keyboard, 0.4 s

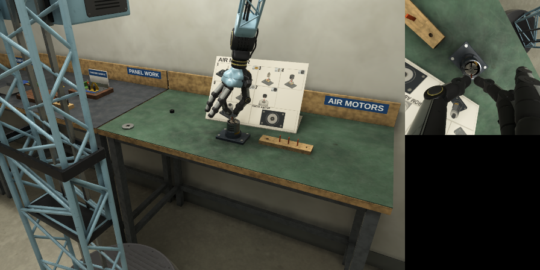R 111 504 1167, -11 99 -4, -95 -12 -29, 5, tips 0 -15 175, 30 102 174, 0 13 178, -30 97 175. Camera 625, -1 47 88, 100 2 0

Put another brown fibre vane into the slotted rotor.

> d47 r22 s23 e9 z3 index 0 12 -9 ring 0 21 -13
